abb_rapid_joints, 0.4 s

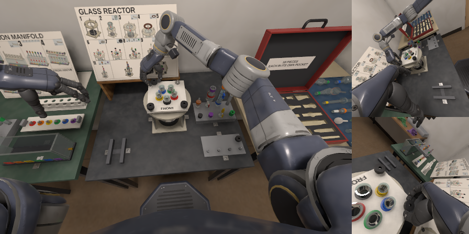R joints -2 85 -72 34 102 -84 -68, 584 54 171, 1 -9 -100, -21 97 -9, 27, tips 15 26 124, 24 68 125, 6 69 125, -10 40 65, -21 39 59. L joints 80 78 -52 104 112 -100 -34, 369 296 294, 0 0 -100, -44 90 0, 96, tips 15 11 123, 24 -105 124, 6 -105 125, -10 -40 66, -22 -39 59. Torso joints 539. Base. Camera 103 -4 611, 53 -5 -84, -8 -100 0
T_ROB_R: MoveAbsJ [-1.9,85.0,-71.7,33.7,101.7,-83.6,-68.2], vmax, fine, tool0;
T_ROB_R: g_MoveTo 27.4;
T_ROB_R: Set_thumb [15.3,26.2,123.9];
T_ROB_R: Set_index [23.5,67.9,125.3];
T_ROB_R: Set_middle [6.3,69.3,124.8];
T_ROB_R: Set_ring [-9.9,40.2,65.1];
T_ROB_R: Set_little [-21.2,38.9,59.1];
T_ROB_L: MoveAbsJ [79.8,78.4,-52.4,104.3,112.1,-99.5,-33.8], vmax, fine, tool0;
T_ROB_L: g_MoveTo 96.0;
T_ROB_L: Set_thumb [15.1,11.3,123.3];
T_ROB_L: Set_index [23.7,-105.1,124.4];
T_ROB_L: Set_middle [6.0,-105.1,125.5];
T_ROB_L: Set_ring [-9.7,-39.8,65.7];
T_ROB_L: Set_little [-21.6,-39.3,59.3];
Set_torso [539.1];
Set_base [0.0,0.0,0.0];

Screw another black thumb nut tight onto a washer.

T_ROB_R: MoveAbsJ [-1.9,85.0,-71.8,33.9,101.6,-83.5,-67.9], vmax, fine, tool0;
T_ROB_R: g_MoveTo 24.4;
T_ROB_R: Set_thumb [15.4,22.7,124.7];
T_ROB_R: Set_index [23.5,61.5,125.6];
T_ROB_R: Set_middle [6.3,62.2,125.2];
T_ROB_R: Set_ring [-9.9,40.2,66.1];
T_ROB_R: Set_little [-21.4,39.0,59.8];
T_ROB_L: Set_thumb [14.7,11.3,123.4];
T_ROB_L: Set_index [23.6,-105.2,125.0];
T_ROB_L: Set_middle [6.4,-105.1,125.4];
T_ROB_L: Set_ring [-9.9,-40.0,65.0];
T_ROB_L: Set_little [-21.2,-39.0,59.3];
Set_base [0.2,0.1,0.0];
